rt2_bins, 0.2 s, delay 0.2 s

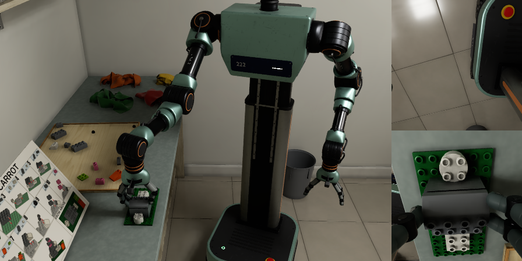R 610 -271 866, -12 -7 -99, 35 -94 2, 57, tips 0 -38 145, 12 36 146, -12 36 146. L 66 300 638, 0 0 -100, 0 -100 0, 126, tips 0 75 145, 12 -74 147, -12 -74 147. Base. Camera 1448 294 1681, -81 -34 -49, -38 92 -2

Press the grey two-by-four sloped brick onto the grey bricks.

0 127 128 126 128 128 128 169 128 128 128 128 128 128 128 128 128 128 128 128 128 128 128 0 128 128 128 128 128 128 128 128 128 128 128 128
